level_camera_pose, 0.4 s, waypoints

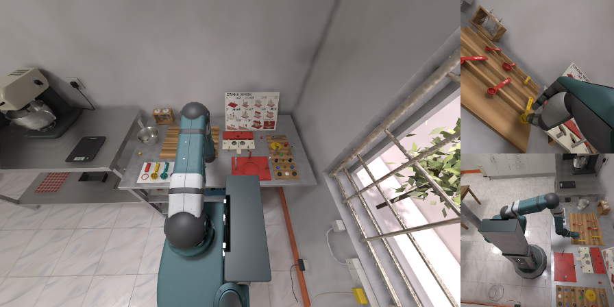R -136 849 680, 0 94 34, 0 -34 94, 3, tips 15 33 124, 16 60 125, 6 43 74. Base. Head -90 53. Camera 922, 0 80 60, 100 0 0
R466712420500594534500466594003t500500500i500500500m500500500 B500500500 E500500

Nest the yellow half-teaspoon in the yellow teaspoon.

R468723420501594534500466594003i500501500
